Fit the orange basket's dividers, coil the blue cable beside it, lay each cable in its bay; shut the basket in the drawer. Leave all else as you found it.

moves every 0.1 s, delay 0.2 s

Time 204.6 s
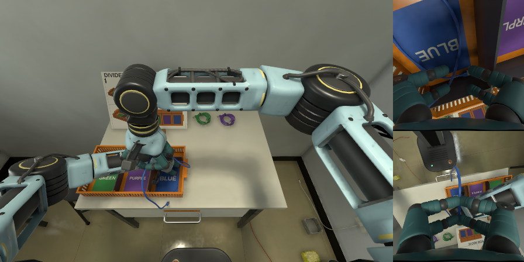C552 R467601302490599489402492518000t519496610i519508610m481506610r481494610e549549304 L460681340487595527406480527027t519522609i519478609m481478609r481522609e413591286 E500552

L497488487494511497500
L496484484492515496500
R501499498 L496484483491516495500
L496484483491516495500
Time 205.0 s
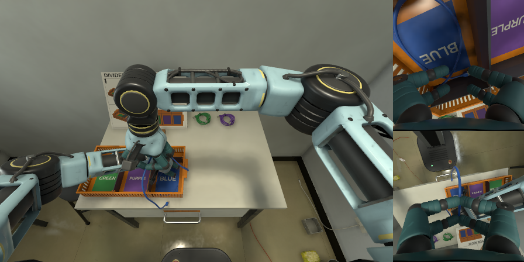C552 R467601302489599489402491518000t519496610i519508610m481506610r481494610e549549304 L460678336493597523409484538027t519522609i519478609m481478609r481522609e408587285 E500552

L495484484491515496500
L492482488492511498500
L488478493494507500500
L483472495496506501500
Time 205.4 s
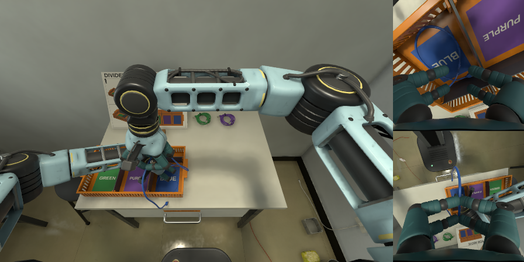C552 R467601302490599489402491518000t519496610i519508610m481506610r481494610e549549304 L457671330501599512417494556027t519522609i519478609m481478609r481522609e402583284 E500552

L478467494498507502500
L476463493499509501500
L475462491499512501500
L475462490499514500500
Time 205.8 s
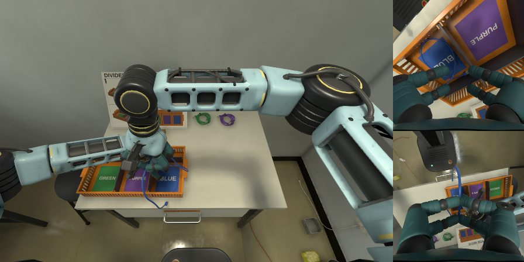C552 R467601302489599489402491518000t519496610i519508610m481506610r481494610e549549304 L450662329501599510422494562027t519522609i519478609m481478609r481522609e394577281 E500552

L476462490500516499500
L477463489502520497500
L478464488503523494500
L480467488504526491500
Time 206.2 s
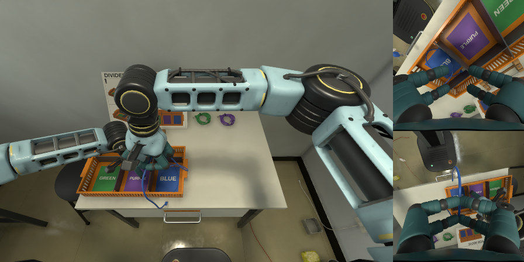C552 R467601302489599489402491518000t519496610i519508610m481506610r481494610e550549304 L442648325504599511435495576027t519522609i519478609m481478609r481522609e384569273 E500552

L482470488504527489500
L484472488504527488500
L485473488503526487500
L486475489501526486500
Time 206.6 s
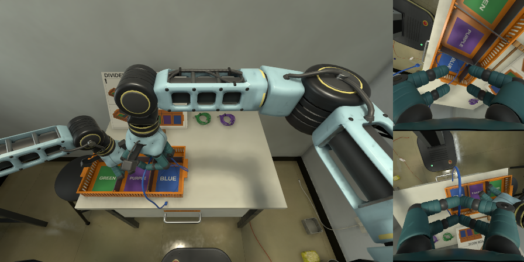C552 R467601302490599489402492518000t519496610i519508610m481506610r481494610e550549304 L435636321522597512466497594027t519522609i519478609m481478609r481522609e376562260 E500552

L487476489500525486500
L489480491500522488500
L492484492500516491500
L496491495500510495500
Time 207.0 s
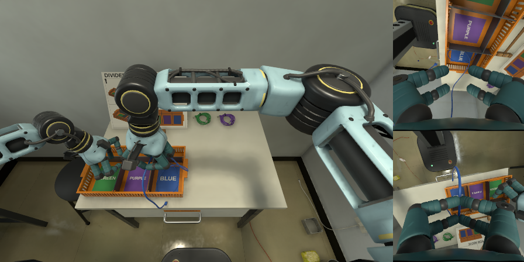C552 R467601302490599489402492518000t519496610i519508610m481506610r481494610e550549304 L430628317539592503494499600027t519522609i519478609m481478609r481522609e372557252 E500552

hold
hold
hold
hold
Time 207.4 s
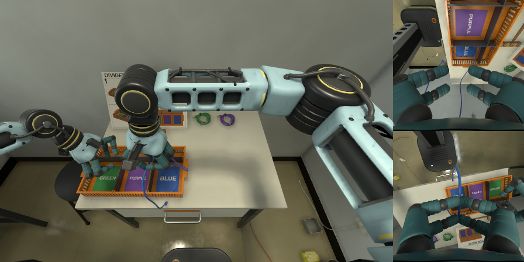C552 R467601302490599489402492518000t519496610i519508610m481506610r481494610e550549304 L429627317542591501500499600027t519522609i519478609m481478609r481522609e372557250 E500552

hold
R502500498 B500501500
R504500498 B501502500
R505500498 B501503500
R506499498 B501505500
R507499497 B502506500
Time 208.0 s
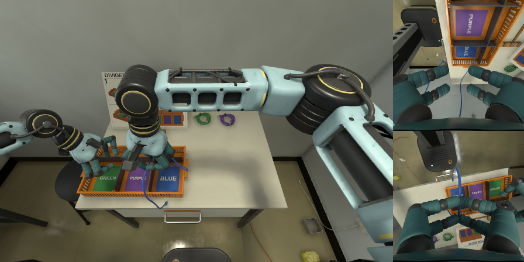C552 R468601302489599489402491518000t519496610i519508610m481506610r481494610e551549304 L429627317542591501500499600027t519522609i519478609m481478609r481522609e372557251 E500552

R508499496 B503507500
R510500496 B503507500
R512500496 L501499499 B502508500
R513499495 B503510500
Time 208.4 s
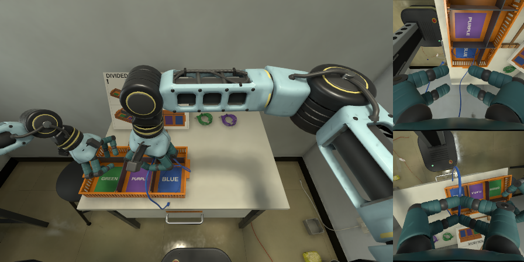C552 R471601301489599489402491517000t519496610i519508610m481506610r481494610e553549304 L429627317542591501500499600027t519522609i519478609m481478609r481522609e372557251 E500552

R513499494 L501499498500500500500 B503511500
R513499494 B503511500
R515500494 B504512500
R517499494 B505513500
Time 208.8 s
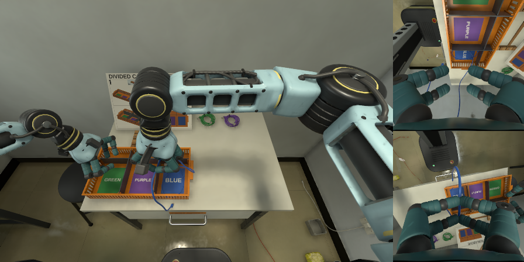C552 R474601300489599490402491518000t519496610i519508610m481506610r481494610e557549305 L429627317542591501500499600027t519522609i519478609m481478609r481522609e371557251 E500552

R518500494 B504513500
R518500494 B504514500
R519499493 B505515499
R518499493 B505515499
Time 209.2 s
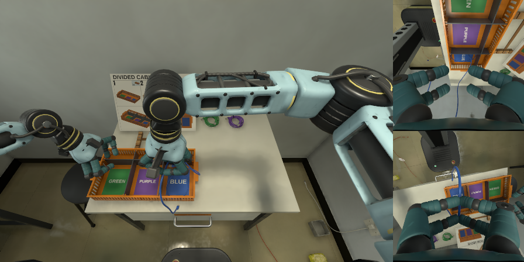C552 R481601298489599489402491517000t519496610i519508610m481506610r481494610e563550304 L429627316542591500500499600027t519522609i519478609m481478609r481522609e372557250 E500552

R519499493 B505515500
R520500493 B505516500
R521500493 B505516500
R520500492 B505516500
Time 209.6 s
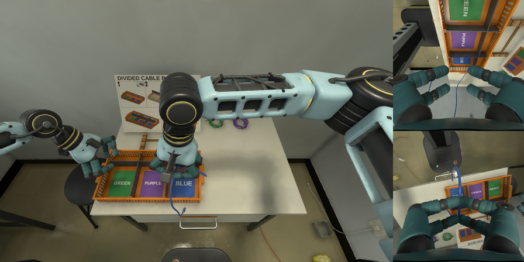C552 R487601296489599490402491518000t519496610i519508610m481506610r481494610e570550303 L429627317542591500500499600027t519522609i519478609m481478609r481522609e372557250 E500552

R520499492 B505516500
R520499492e516498495 B505516500
R520500493e519496494 L501499499 B505516500
R521500493e518497494 Le500499502 B505515500
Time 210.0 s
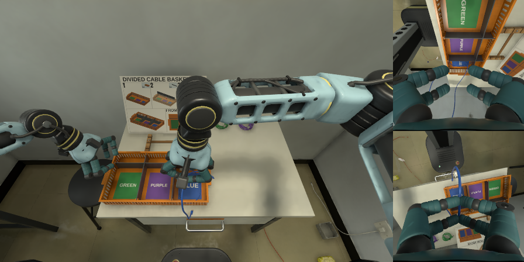C552 R493601294489599490402491518000t519496610i519508610m481506610r481494610e576550302 L429627317543591500500499600027t519522609i519478609m481478609r481522609e371557251 E500552

R520500493 B505515500
R520499493 B505515500
R519500493 B505515499
R518499493 B504514500
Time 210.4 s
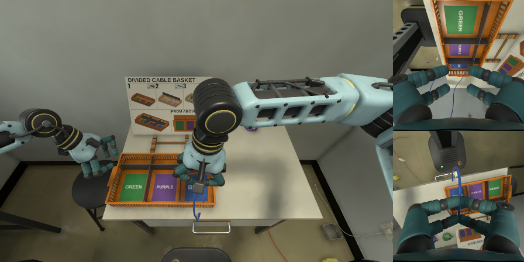C552 R500601292489599490402491518000t519496610i519508610m481506610r481494610e583549299 L429627317543591500500499600027t519522609i519478609m481478609r481522609e371557251 E500552

R517499494 B504513500
R517500494 B504513500
R516500494 B504513500
R515500494 B504511500
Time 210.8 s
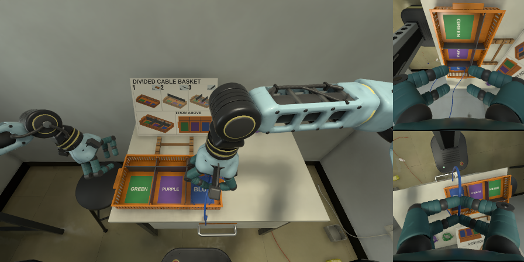C552 R506601290489599490402491518000t519496610i519508610m481506610r481494610e589550296 L429627317543590500500499600027t519522609i519478609m481478609r481522609e371557251 E500552

R514500494 B504510500
R514500495 B503510500
R512500495 B503509500
R510499496 B502508500
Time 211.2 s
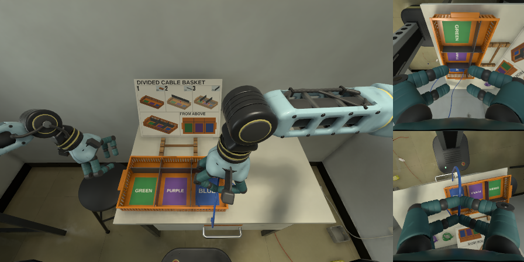C552 R511601288489599489402491517000t519496610i519508610m481506610r481494610e594550293 L429627317543591500500499600027t519522609i519478609m481478609r481522609e371557251 E500552

R509499496 B502507500
R509499497 B502506499
R507500497 B502504499
R506500498 B501503500
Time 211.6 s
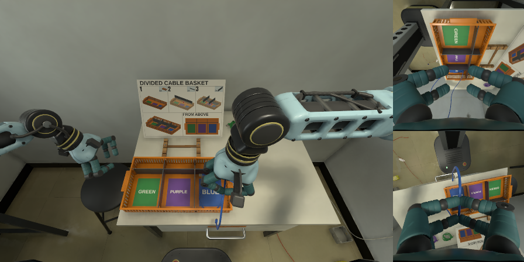C552 R515601287489599489402491517000t519496610i519508610m481506610r481494610e597550291 L429627317543591501500499600027t519522609i519478609m481478609r481522609e372557251 E500552

R505500498 B500502501
hold
hold
hold
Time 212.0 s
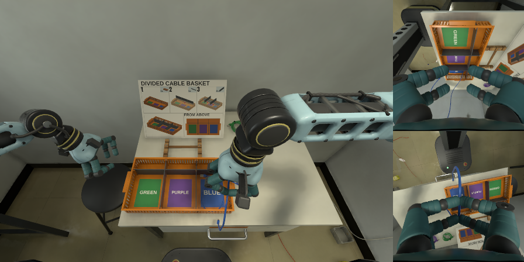C552 R516601287489599489402491517000t519496610i519508610m481506610r481494610e598550290 L429627317542591500500499600027t519522609i519478609m481478609r481522609e372557250 E500552

R501500499
hold
hold
hold
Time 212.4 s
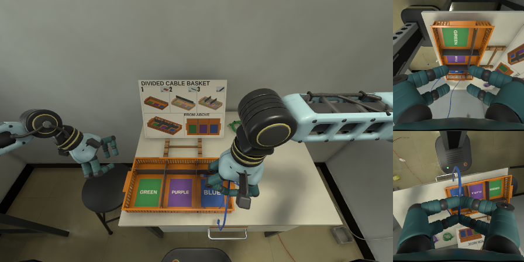C552 R516601287490599489402492518000t519496610i519508610m481506610r481494610e598550290 L429627317542591500500499600027t519522609i519478609m481478609r481522609e372557251 E500552

R498506501502501500500
R495512505504501499500
R490518511508503499500
R486519516510504498500
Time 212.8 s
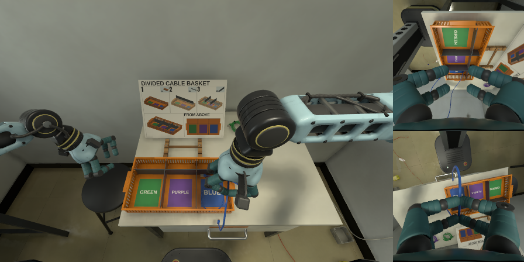C552 R515604288490599492402492518000t519496610i519508610m481506610r481494610e597551291 L429627317542591501500499600027t519522609i519478609m481478609r481522609e372557251 E500552

R482517520512505498500
R480513522513505498500
R479509524513505499500
R479506525513505499500
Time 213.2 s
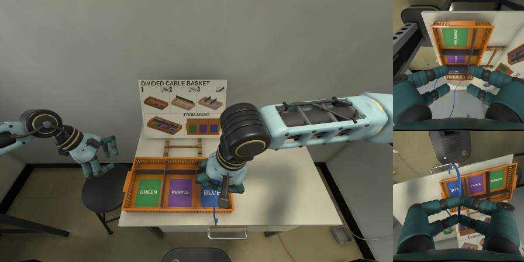C552 R509610295493600504403492522000t519496610i519508610m481506610r481494610e590553296 L429627317542591500500499600027t519522609i519478609m481478609r481522609e372557251 E500552

R479503526513505499500
R480502527513506499500
R482503528513508498500
R487504528513511497500
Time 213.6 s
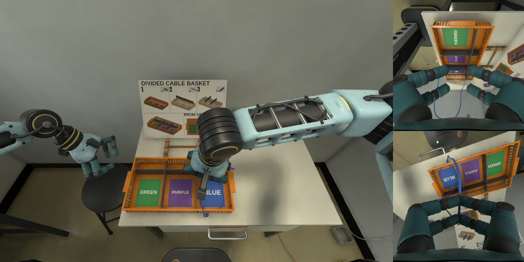C552 R502612305496598519404490527000t519496610i519508610m481506609r481494610e580552300 L429627317542591500500499600027t519522609i519478609m481478609r481522609e372557251 E500552

R497505523511515496500
R507505518509519496500e486497504
R515505512506522495500e491498503
R518505509504523495500e493499502
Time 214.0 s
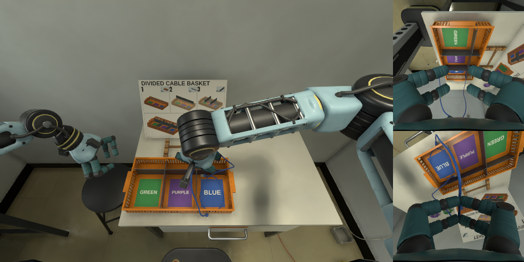C552 R500614314505595532410491542000t519496610i519508610m481506609r481494610e573552303 L429627317542591500500499600027t519522609i519478609m481478609r481522609e372557251 E500552

R518505506502523495500
R517504506501523495500
R516505505500523495500
R515505504499523495500
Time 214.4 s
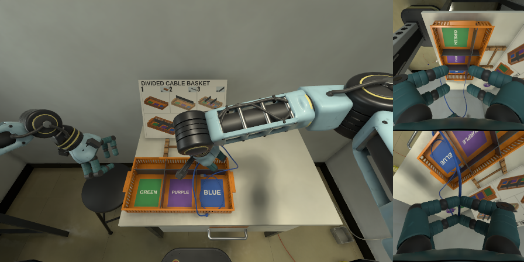C552 R507616317522593530427495568000t519496610i519508610m481506609r481494610e570552303 L429627317542591501500499600027t519522609i519478609m481478609r481522609e372557251 E500552

R514505504498523496500
R513505504498523497500
R511505504497523498500e494501501
R509506503497523499500e495496501
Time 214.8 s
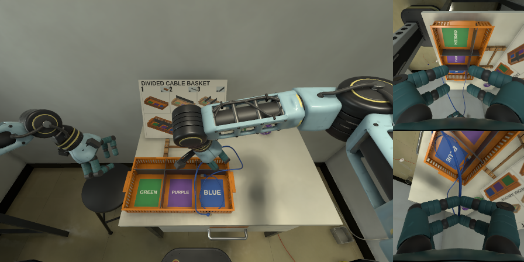C552 R512618319533592520449500586000t519496610i519508610m481506609r481494610e569554303 L429627317542591501500499600027t519522609i519478609m481478609r481522609e372557251 E500552

R507505503496523500500e495496501
R506505503496523501500e498502500
R506505503496523502500e499506500
R506505502496523502500e503508499
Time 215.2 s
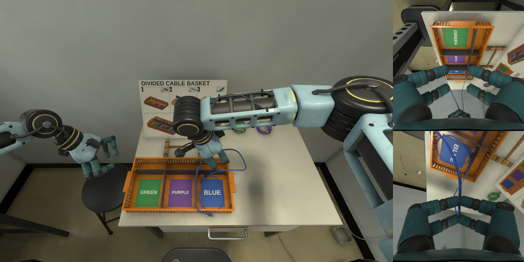C552 R514620320537593507473504596000t519496610i519508610m481506609r481494610e568554304 L429627317542591500500499600027t519522609i519478609m481478609r481522609e372557251 E500552

R505505502497523503500e504507499
R504504502497521503500
R503503501498515503500
hold
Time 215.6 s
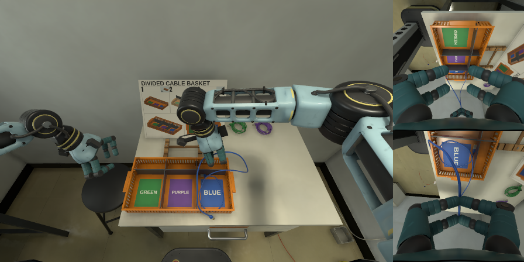C552 R515622321534594492500508600000t519496610i519508610m481506609r481494610e569556303 L429627316542591501500499600027t519522609i519478609m481478609r481522609e372557250 E500552

hold
hold
hold
R502501500499508501500
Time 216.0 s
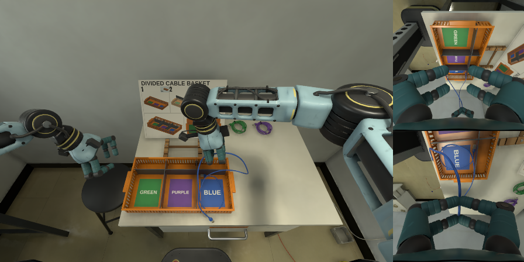C552 R515622321532594489507509599000t519496610i519508610m481506609r481494610e569557303 L429627316542591501500499600027t519522609i519478609m481478609r481522609e372557250 E500552

R503503501498516503500
R503505502497521504500
R504505502498522505500
R503505502498523505500
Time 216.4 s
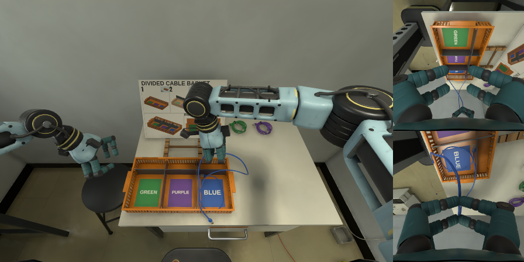C552 R516623321527595482522512597000t519496610i519508610m481506609r481494610e571559303 L429627317542591500500499600027t519522609i519478609m481478609r481522609e372557250 E500552

R503505502499523506500
R503505501499523506500
R504505502499523506500
R504506502499523506500
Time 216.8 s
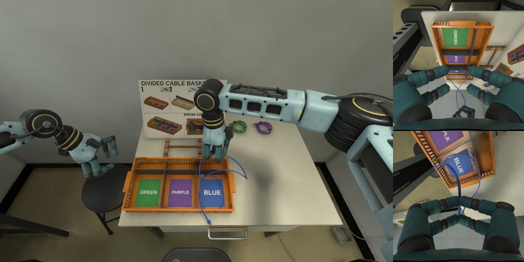C552 R516625322513596474550517585000t519496610i519508610m481506609r481494610e575562301 L429627316542591501500499600027t519522609i519478609m481478609r481522609e372557250 E500552

R503506502500523506500e515504494
R503506502501523506500
R503506502501522506500
R503506501501522506500
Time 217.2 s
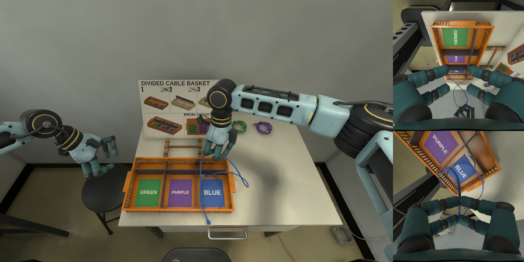C552 R516627323500596472569520570000t519496610i519508610m481506609r481494610e581564299 L429627316542591500500499600027t519522609i519478609m481478609r481522609e372557250 E500552

R503505502502523506500
R503506502502523506500
R504506502502523505500
R504507502503523505500
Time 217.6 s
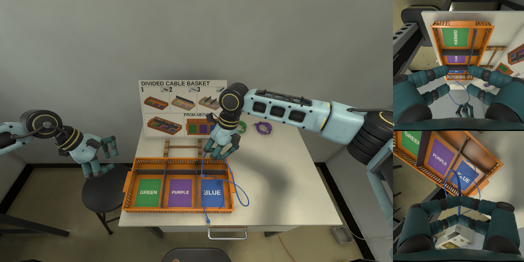C552 R516630325484596476585525546000t519496610i519508610m481506609r481494610e587566295 L429627316542591500500499600027t519522609i519478609m481478609r481522609e372557250 E500552

R503508502503523505500
R503509502503523505500
R504511501503522505500e516504488
R507516500503518504500e513503490
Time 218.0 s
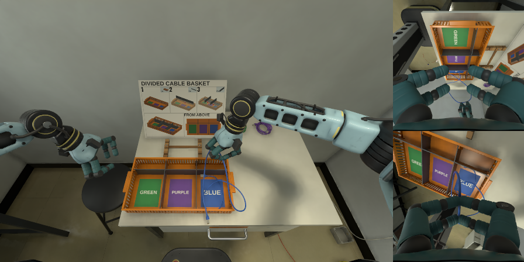C552 R517633326474595484593529524000t519496610i519508610m481506609r481494610e594568291 L429627316542591500500499600027t519522609i519478609m481478609r481522609e372557250 E500552

R508523497503512502500
R509527492501505498500
R509528487500499495500
R508527481498493492500
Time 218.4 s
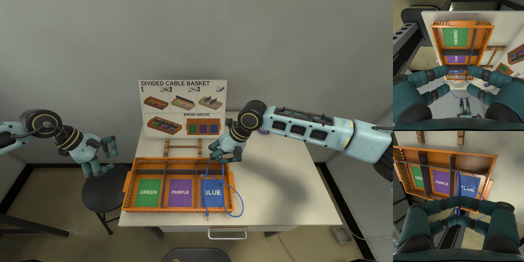C552 R520641325471595492595530509000t519496610i519508610m481506609r481494610e597570288 L429627317542591501500499600027t519522609i519478609m481478609r481522609e371557251 E500552

R506525477497488490500
R505522476496485488500
R504519477495483487500
R503514481496485488500
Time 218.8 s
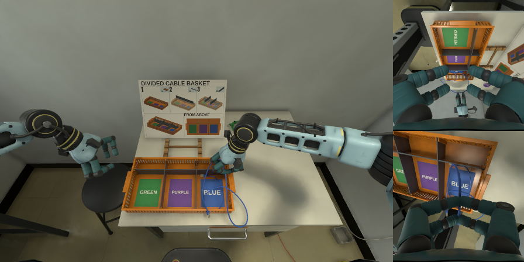C552 R522650317485598485596518521000t519496610i519508610m481506609r481494610e595573289 L429627317542591501500499600027t519522609i519478609m481478609r481522609e372557251 E500552

R502509486497488491500
R502504492
R501501495499497498500
R502500498
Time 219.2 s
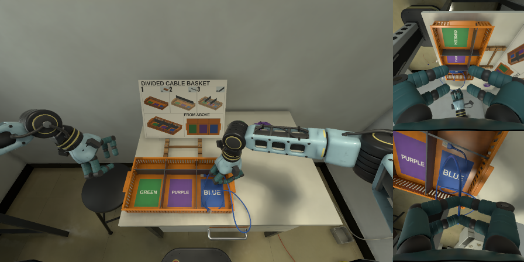C552 R523654313497598480594510534000t519496610i519508610m481506609r481494610e590574292 L429627317542591500500499600027t519522609i519478609m481478609r481522609e372557250 E500552

hold
hold
hold
hold
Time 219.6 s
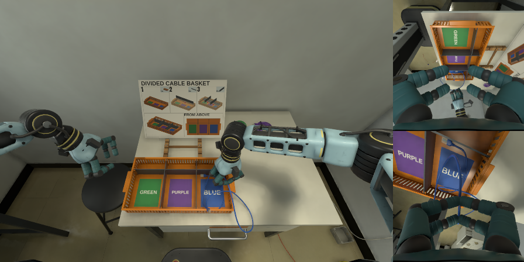C552 R523654313497598480594510534000t519496610i519508610m481506609r481494610e590574292 L429627317542591500500499600027t519522609i519478609m481478609r481522609e372557250 E500552

R495494500503498502500
R489488501505495504500
R483480503508492506500
R480476504510491508500
R478473505511491509500e502489503
